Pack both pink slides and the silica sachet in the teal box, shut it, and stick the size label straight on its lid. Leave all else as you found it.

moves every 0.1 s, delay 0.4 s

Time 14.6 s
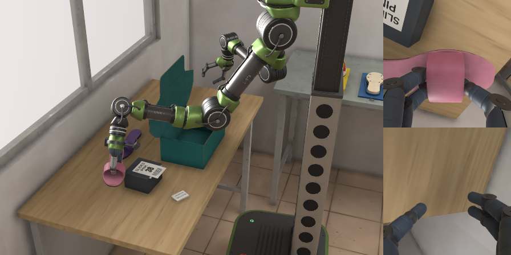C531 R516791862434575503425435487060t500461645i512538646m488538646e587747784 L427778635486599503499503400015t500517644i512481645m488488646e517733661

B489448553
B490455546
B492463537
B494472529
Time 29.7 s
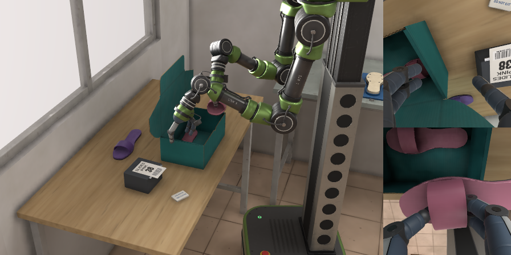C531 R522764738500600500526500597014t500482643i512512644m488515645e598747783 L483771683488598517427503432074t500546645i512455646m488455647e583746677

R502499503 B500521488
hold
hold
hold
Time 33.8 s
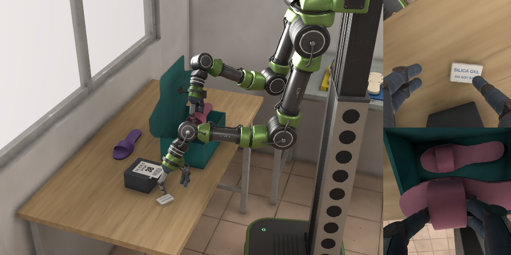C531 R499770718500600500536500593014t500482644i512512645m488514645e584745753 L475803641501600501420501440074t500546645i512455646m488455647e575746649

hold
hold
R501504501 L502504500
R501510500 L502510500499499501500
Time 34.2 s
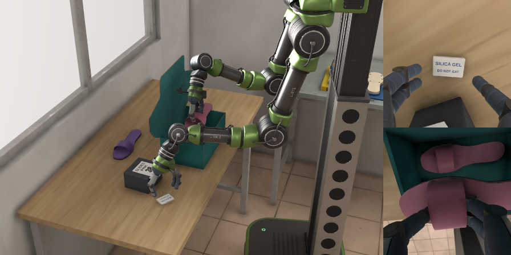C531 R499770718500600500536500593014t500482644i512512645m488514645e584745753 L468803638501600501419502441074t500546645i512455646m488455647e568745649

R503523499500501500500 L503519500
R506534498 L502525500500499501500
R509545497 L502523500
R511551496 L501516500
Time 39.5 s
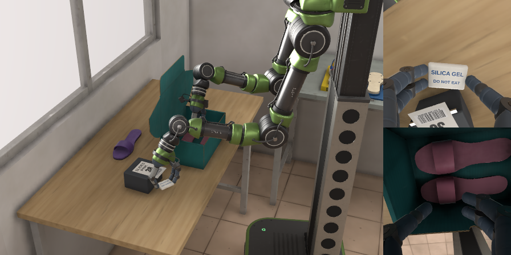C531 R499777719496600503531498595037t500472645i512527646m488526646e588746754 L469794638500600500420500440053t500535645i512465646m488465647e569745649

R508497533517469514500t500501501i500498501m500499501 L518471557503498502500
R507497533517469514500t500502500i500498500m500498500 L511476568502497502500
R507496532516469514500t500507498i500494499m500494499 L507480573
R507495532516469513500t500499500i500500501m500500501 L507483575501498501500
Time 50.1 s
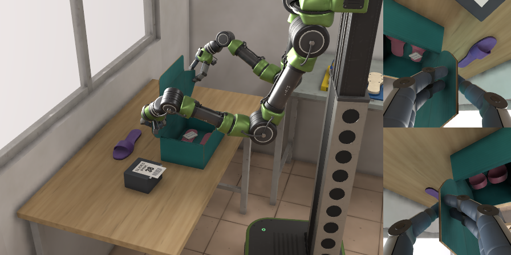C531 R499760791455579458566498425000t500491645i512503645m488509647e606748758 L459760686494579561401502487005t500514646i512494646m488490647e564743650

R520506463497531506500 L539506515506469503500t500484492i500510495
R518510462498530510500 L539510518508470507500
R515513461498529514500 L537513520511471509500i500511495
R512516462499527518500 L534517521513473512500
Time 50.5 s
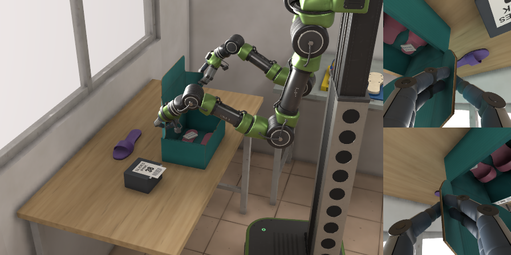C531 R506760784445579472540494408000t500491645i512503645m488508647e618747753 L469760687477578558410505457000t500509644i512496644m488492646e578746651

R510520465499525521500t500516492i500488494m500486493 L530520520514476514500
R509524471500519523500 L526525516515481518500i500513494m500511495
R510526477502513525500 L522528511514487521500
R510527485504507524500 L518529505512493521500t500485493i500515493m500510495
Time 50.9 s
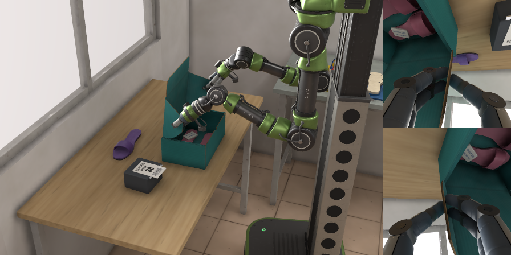C531 R513763770429570496499494400000t500491644i512505645m488507646e637742763 L484763693448569550435506425000t500509644i512495645m488494645e602747644

R509524491506503521500 L514527501509498519500
R506518495505500516500 L509521500506500515500
R504511497503499510500t500515493i500486493m500487494 L506516500504501510500
R503505498501499505500
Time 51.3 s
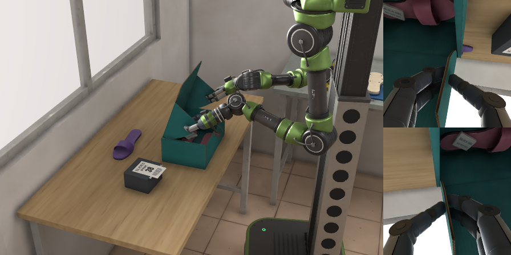C531 R516771761413547515479492403000t500491644i512506645m488506646e636741776 L492771698424546546452508413000t500509644i512494645m488494645e611744633

L502506500
hold
R500499500
Li500516492m500509496
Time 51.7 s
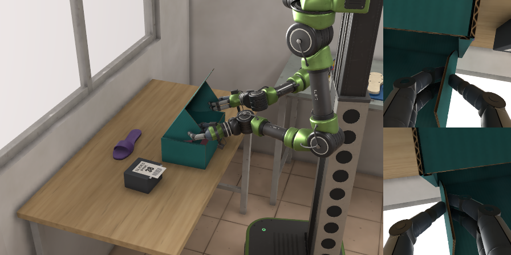C531 R518777759407531518479494402000t500491644i512506646m488506646e636740779 L494776698417530548452506413000t500509644i512494646m488494645e613743630

Rt500511495i500489495m500491496
R501499500t500504498i500496498m500497498
R503499499t500499500i500501500m500501500
R505498498t500498500i500502500m500502500
R509496496t500497500i500503500m500503500
R515494494t500497500i500504500m500504500
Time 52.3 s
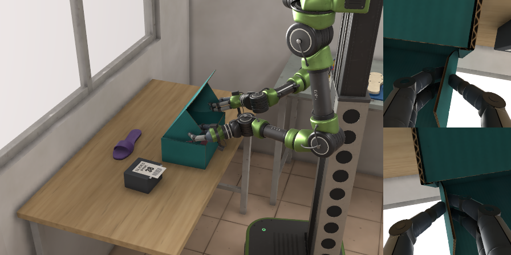C531 R518777759406529518480493402000t500491644i512506646m488506646e636740779 L495777698417528548451506413000t500509644i512494646m488494645e613743630

R523492490501499500500t500490500i500511500m500512500 Lt500486494i500517491
R530492485501497499500t500489500i500510501
R534492479502495496500t500490500i500508501
R535493471505491491500t500494500
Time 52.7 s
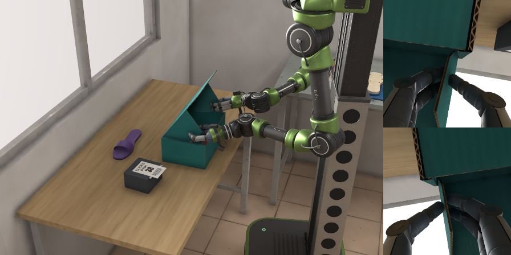C531 R520777758406529518480493402005t500487645i512509646m488508646e636740781 L495777697417528548451506413000t500509644i512494646m488494645e613743630

R531492465509488487500t500498500
R519486462514484483500t500504500
R506477463518482482500t500505500
R492465467521482483500
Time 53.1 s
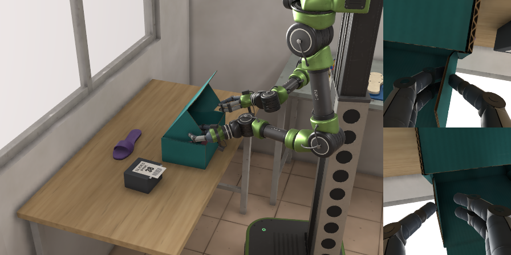C531 R532774751406533513485497401028t500474645i512519647m488519646e631737793 L495777697417529548451506413000t500509644i512494645m488494645e613743630

R484456472523485486500t500502500
R480448475525490489500
R481443476527494492500
R484440474527497492500 Li500518490
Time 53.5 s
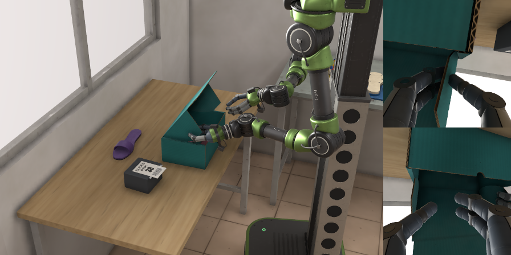C531 R536768739413548504503514401025t500477645i512519647m488520646e625737796 L495777697417529548451506413000t500509644i512494645m488494645e613743630

R486439473527500492500
R484438473528501491500
R479437474530500491500
R468440480532498490500
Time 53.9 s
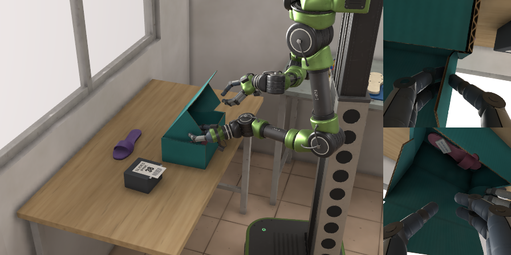C531 R530750730419558510519541411024t500478645i512519647m488520646e620743784 L495777697417529548451506413000t500509644i512494645m488494645e613743630

R458446486533496489500
R453462493531496488500
R454478496525496487500
R464494498517497489500
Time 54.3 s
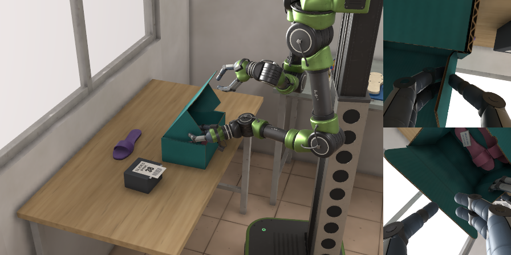C531 R523728721426560531525567430024t500479645i512519647m488520646e607747761 L495777697417528548451506413000t500509644i512494645m488494645e613743630

R476503499510498492500
R490513500505499495500
R500520500
R509528498
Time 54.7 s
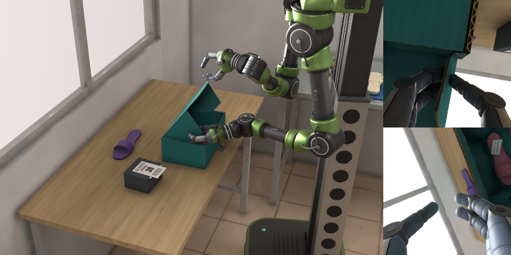C531 R506715718435557550541582459024t500479645i512519647m488520646e592745741 L495778697417529548451506413000t500509644i512494645m488494645e613743630

R514533497
R517533496 Lt500486494i500519489m500508496
R516531496499499499500t500497500i500504500m500504500
R509531499494496491500m500509501
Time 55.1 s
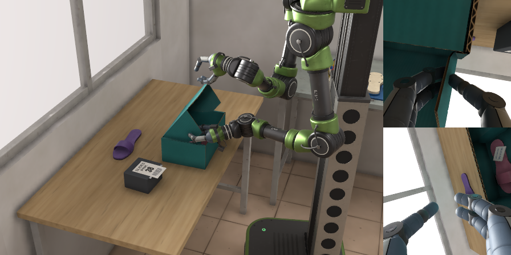C531 R504721717437558552545582463024t500479645i512519647m488520646e593745742 L495778697417529548451506413000t500509644i512494645m488494645e613743630

R500531504488493483500t500497500i500509501m500513502
R491527508483490475500t500492500i500516501m500521503
R485523509481488472500t500496500i500512501m500515502
R482519509481487471500t500490500i500513500m500519500
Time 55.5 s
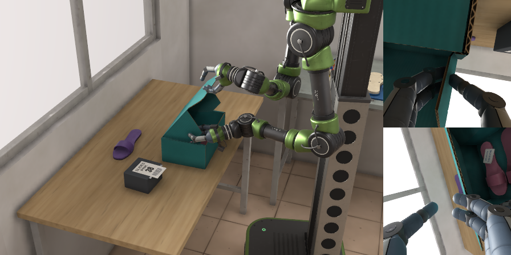C531 R509730715437559551546581463022t500477645i512517646m488514644e596746745 L495778697417528548451506413000t500509645i512494645m488494645e613743631

R481519507482487470500t500495500i500506500m500513500
R482521506484487469500t500491500i500510500m500518500
R482523505486487469500i500509500
R484524504488489474500i500507500m500514500
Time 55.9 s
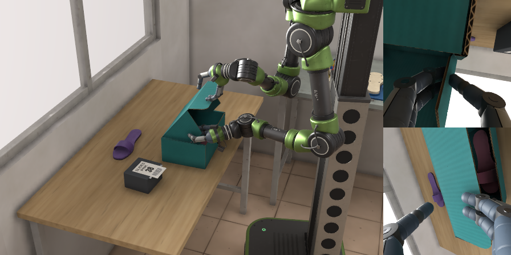C531 R507740717454584529571555456042t500471645i512530646m488531646e596746748 L495778697417529548451506413000t500509645i512494645m488494645e613743630

R485524504491492479500m500509500
R488522504494495486500m500496500
R489520504496498490500i500500501m500490501
R490518504497499493500i500498501m500489500
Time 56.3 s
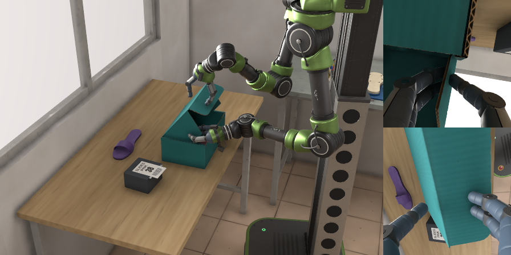C531 R501747718486599506591515462063t500462645i512539646m488545646e586745746 L495778697417529548451506413000t500509645i512494645m488494645e613743630

R490515505497500493500i500496501m500492500
R491511504498500495500i500495501m500492500
R494507504498500496500i500494500m500492500 Li500519488m500507497
R497504503i500494500m500492500
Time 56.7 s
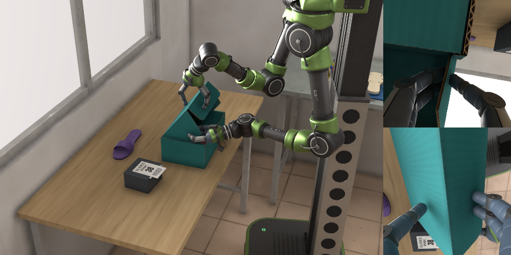C531 R497755719505600499594495467066t500461645i512544646m488545646e578743745 L494778697417529548451506413000t500509645i512495645m488494645e613743630

R499502502i500494500m500492500
Ri500494500
Ri500494500m500493500
Rm500493500
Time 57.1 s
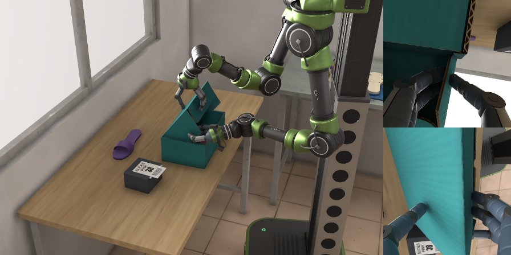C531 R494758720512599496594487467063t500461645i512541647m488540646e574741746 L494778697417528548451506413000t500509645i512495645m488494645e613743630

Ri500495500
hold
Lt500489496i500515492m500505498
L503500500t500496498i500505497m500502499
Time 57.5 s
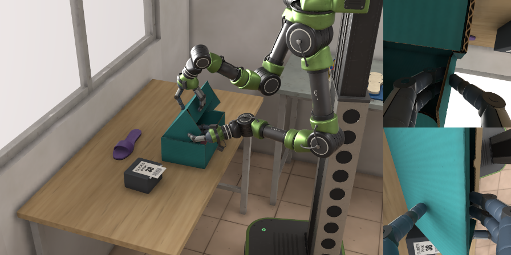C531 R494758720512599495594487467060t500461645i512539647m488538646e574741746 L494777697417528548451507413000t500509645i512495645m488494646e613743630

Rm500496500 L504500499t500501500i500499500m500499500
L508499498t500502500i500498500m500498500
L514497496t500503500i500497500m500497500
Ri500497499 L525493493t500503500i500496500m500495500
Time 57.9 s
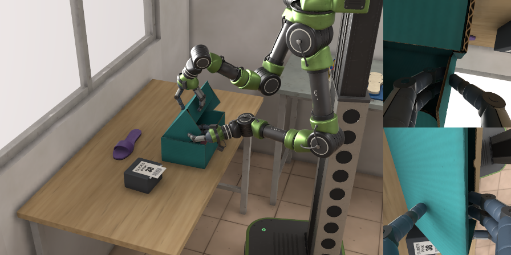C531 R494758720512599495594487467059t500461645i512537647m488537647e574741746 L494777697417528548451507413000t500510645i512495645m488494646e613743630

Ri500498499m500497500 L534489491500499500500t500508500i500490501m500490501
R502502500501500502500 L541487489t500509500i500491501m500491501
R505504499502500505500 L542487488500498500500t500508500i500493501
R510510497503500510500i500499500m500498500 L534489486502498499500t500501500i500496501m500496500
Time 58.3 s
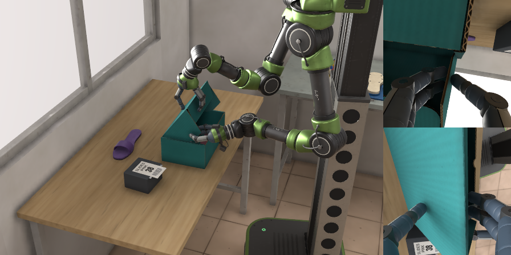C531 R494758720512599495594487467059t500461645i512537647m488537647e574741746 L497777696417529549451506413005t500514645i512492645m488492646e614743629

R515515496505500515500 L523492484505497497500t500498500m500498500
R518521495506500519500 L510495478510495493500
R520524494507500522500 L500498472515492489500i500499500
R519527494508500523500m500498500 L491501467520488485500
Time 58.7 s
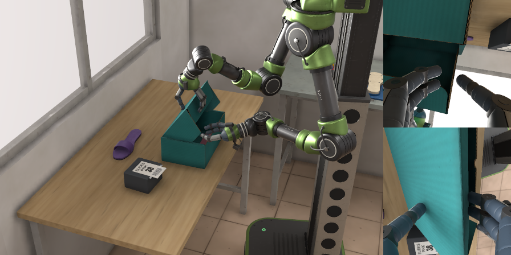C531 R495759720509600497594491467060t500460645i512537646m488537647e576742746 L511773692417529547453507412023t500523645i512483646m488483647e618738617

R518529495508500523500i500499501 L484504466524485483500
R514528496507500522500t500502500 L476508468527484483500
R511526497506500519500i500499501 L468511471529484484500
R507520498505500515500t500503500m500498500 L462514473530484485500
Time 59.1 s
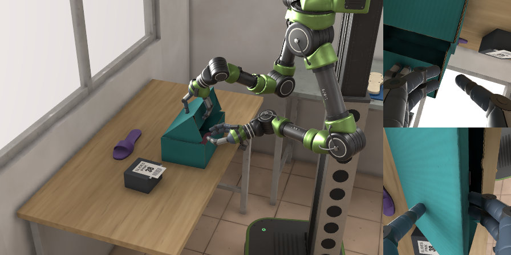C531 R501767718483598506593518467061t500459645i512537646m488537647e595747752 L514772682416532545463527411022t500520645i512481647m488481647e628733614

R504514499503500509500t500501500i500502500m500501500 L459517474531485486500
R503508500500500501500 L459519473532486486500
R504503499497500493500t500498501i500504500m500504501 L462520471533488487500
R505499499495500485500t500494500i500507499m500507500 L468519468534489488500
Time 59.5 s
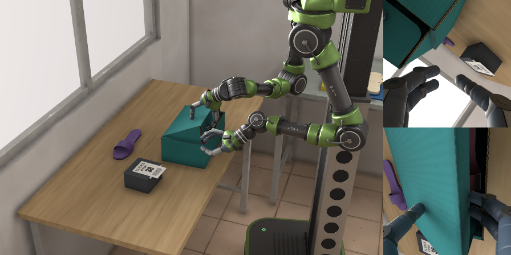C531 R505775717462592513586540469062t500459645i512538647m488538647e604747758 L505775672415535540485557419022t500520645i512481647m488481647e634735628

R506496498493500480500t500496500m500505500 L475518466534490491500
R507495498492500476500t500490500i500510499m500509499 L482515467531492494500
R507494498491500475500t500493500i500506500m500506500 L489513471527494496500
R506494499493499478500t500490500i500506500m500507500 L494508478520495498500
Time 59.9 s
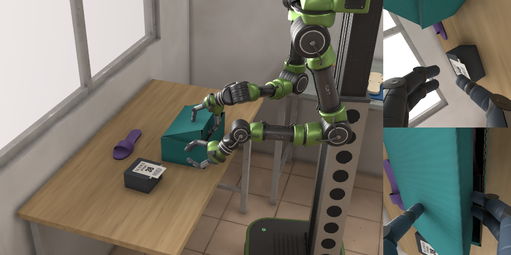C531 R506777716462592513586540469070t500456646i512543647m488543647e607747759 L491782662414534539509584447022t500520645i512481647m488481647e625741647

R505495499494499483500t500493500m500503500 L498505486513497499500
R505500499497500490500 L500502493506498500500
R505507499
R505513499t500501500
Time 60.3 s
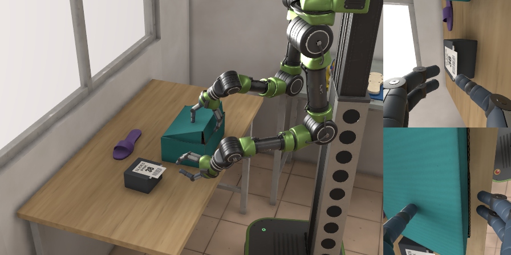C531 R509776715488599504593512467089t500446645i512552646m488552647e601747755 L484787651413525542519596482022t500520645i512481647m488481647e613745654

R505518499t500503500 L501499501500500500500
R505519499499500499500t500504500
R504518500t500505501
R503513500t500505501
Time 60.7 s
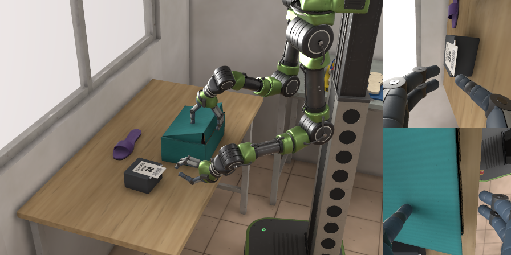C531 R510776714499600500594501467098t500439645i512554646m488554647e596747753 L484788648412522542520597490022t500520645i512481647m488481647e610746655

R502509500t500506501
Rt500506501
Rt500506501
hold
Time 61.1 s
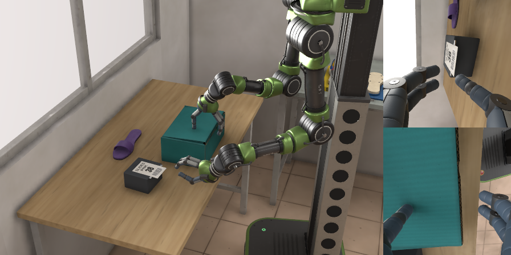C531 R511782714500600500594500467096t500441645i512554646m488554647e598747754 L484788648412522542520597490022t500520645i512481647m488481647e610746655

Rt500505500
hold
hold
R502494500 L497500502
R501486501t500507500i500495500m500496500 L493503504501500501500
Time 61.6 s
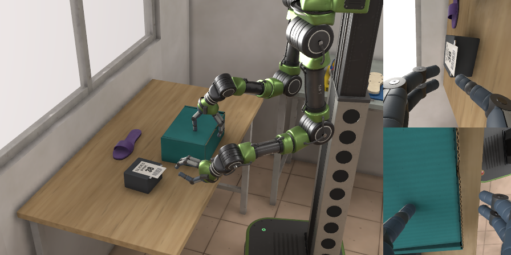C531 R511784714500600500594500467092t500445645i512554646m488554647e599747754 L484788648412522542520597490022t500520645i512481647m488481647e610746655

R495471504498500500500t500513500i500487500m500489500 L485510507502500504500
R488461509495500500500t500512500i500487500m500488500 L479517509503500507500
R476460517489499500500t500512500i500487500m500488500 L473524512504500510500
R465467525483498500500t500512500i500488500m500488500 L470526514505500511500
R452476535477498501500t500512500i500488500m500488500 L471519515
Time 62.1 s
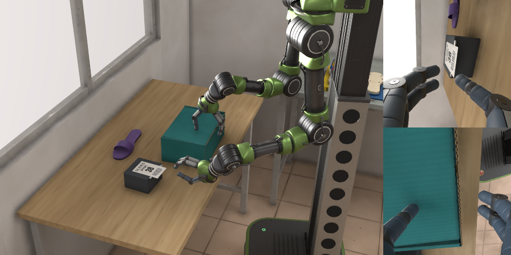C531 R512781714500600500594500467084t500451645i512551646m488552647e598747754 L482789649412521542520598491022t500520645i512481647m488481647e609746655

R444483541473498501500t500512500i500488500m500488500 L473509514502499504500
R445488542473498502500t500512500i500488500m500488500 L480502511
R453490538476499502500t500512500i500488500m500488500 L487500507
R467493528482499502500t500511500i500488500m500487500 L494499503
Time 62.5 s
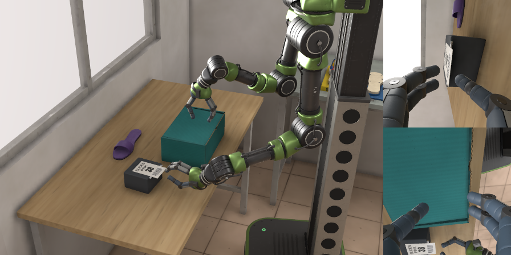C531 R502768720501599485595494468053t500466646i512535646m488537647e593746753 L472797653410509543508600496022t500520645i512481647m488481647e602747652

R479495518488500502500t500505500i500489500m500488500 Lt500496500i500505500m500504500
R490497508494500502500t500504500i500495500m500494500 Lt500495500m500505500
R497499502497500501500t500501500i500499500m500499500 Lt500495500i500505500m500505500
R500499500t500505498i500498499m500497498 Lt500495500i500506500m500505500
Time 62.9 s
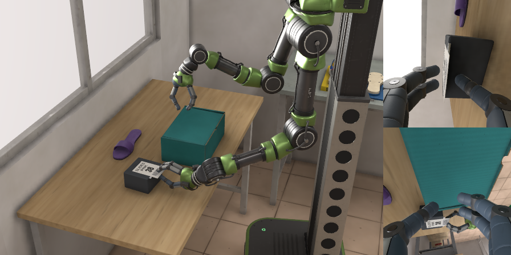C531 R482764735500588453596486474021t500483646i512520647m488521647e580744758 L465798657410507542506600497022t500520645i512481647m488481647e594747649

Rt500501500i500498500m500497500 Lt500495500i500505500m500505500
Rt500503499i500497499m500496499 Lt500495500i500506500m500505500
Rt500506497i500495498m500495498 Lt500495500i500506500m500505500
Rt500499500i500499500m500500501 Lt500495500i500506500m500505500
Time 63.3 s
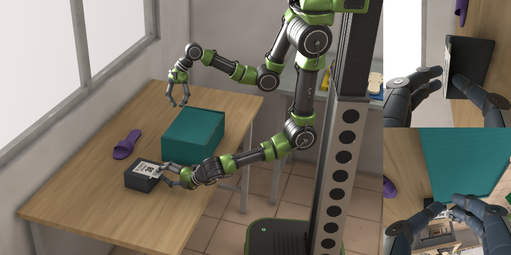C531 R479763736499585448596486475012t500486646i512514647m488515647e578743759 L465798657410507542506600497012t500515645i512486647m488486647e594747649

Ri500501501m500501501 Lt500495500m500505500
Rt500496502m500502501 Lt500498499i500503499m500502499
Lt500495496i500506496m500505497
Lt500491495i500509495m500507496
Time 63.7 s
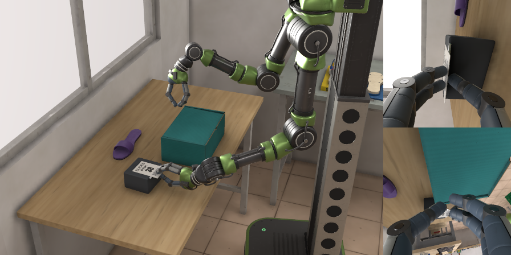C531 R479763736499585448596486475003t500491643i512510645m488510645e578743759 L465798657410507542506600497000t500509645i512492647m488491647e594747649

Li500508496
Lm500507497
hold
hold
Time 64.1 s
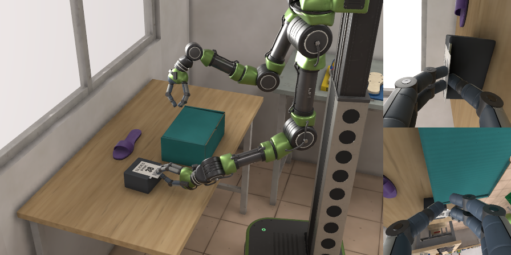C531 R479763736499585448596486475008t500487645i512512646m488512646e578743759 L464798657410507542506600497000t500507644i512494646m488494646e594747649

hold
R501500501
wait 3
L505497499499500499500
L509493497
L516487493499500497500
L525481489498501496500t500490495i500508497
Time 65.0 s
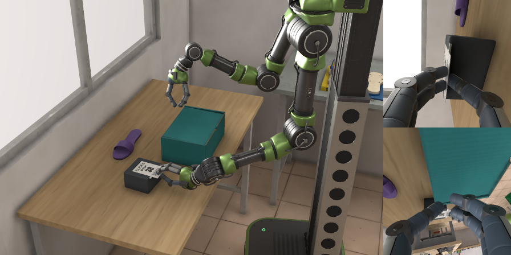C531 R479763737499585448596486475008t500487645i512512646m488512646e578743759 L464798657410507542506600497000t500507645i512494646m488494646e594747649

L529473487497500495500
L531469487497500494500
L530466491497500494500
L528464497498500495500
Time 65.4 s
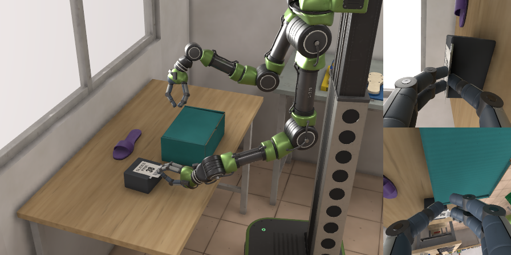C531 R479764737499585448596486475008t500487645i512512646m488512646e578743759 L466796656410509542508600497000t500508645i512494646m488494646e596747650

L523461511498500496500
L520459526499499497500
L518459544499499497500
L520461557499498498500
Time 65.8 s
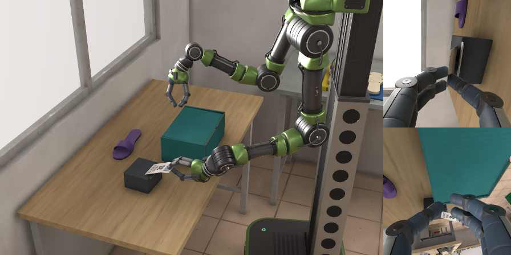C531 R479763737499585448596486475008t500487645i512512646m488512646e578743759 L477786652411517542515599493000t500507645i512495646m488494646e606746653

L524463565498497499500
L530466567497496501500
R501499500 L536470566497496502500
L540474565497497501500
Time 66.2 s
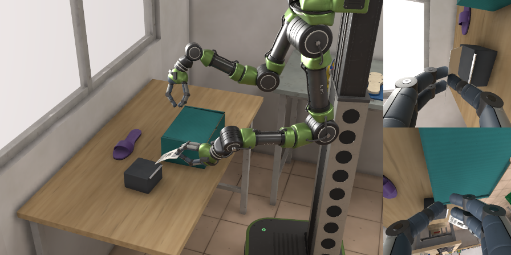C531 R479763737499585448596486475008t500487645i512512646m488512646e578743759 L485773659411522541520598491000t500507645i512495646m488494646e616744653

L542485565498499498500
L541497566498500494500
L531509569500500494500
L519515571501499496500
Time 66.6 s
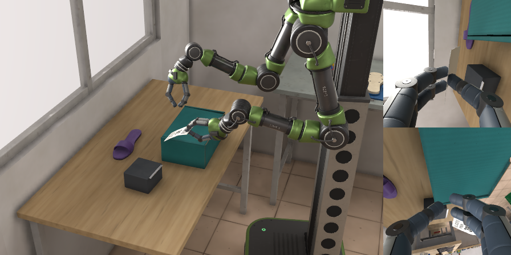C531 R479763737499585448596486475008t500487645i512512646m488512646e578743759 L496760685409524535521597488000t500507645i512495646m488494646e622741635

L504516567503499500500
L495512558504498503500
L491507542504498504500
L493503527503499503500
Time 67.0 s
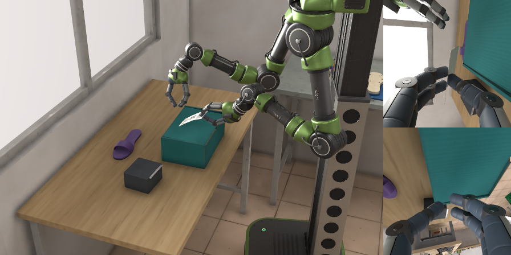C531 R479763737499585448596486475008t500487645i512512646m488512646e578743759 L508758705410529533526596486000t500507645i512495646m488494646e612743628

L496501513
hold
hold
hold
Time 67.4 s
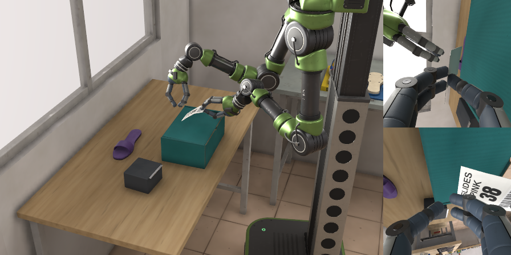C531 R479763737499585448596486475008t500487645i512512646m488512646e578743759 L508763726409526531524597491000t500507645i512495646m488494646e599747637

L501503499
R501500500 L501507499
R502502499 L501516499499500497500
R504507498 L501522499499500494500
